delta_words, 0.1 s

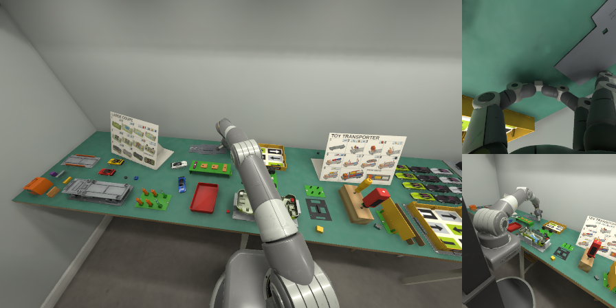R 11 798 805, 18 96 19, -53 -7 84, 9, tips 0 -18 158, 30 114 166, 0 14 160, -30 113 166. Base. Camera 811, 0 71 70, 100 0 0

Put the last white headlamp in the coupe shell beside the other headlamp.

R up 5 tipaway 0 close 9t500503498i500498501m500495498r500492505 B500500500
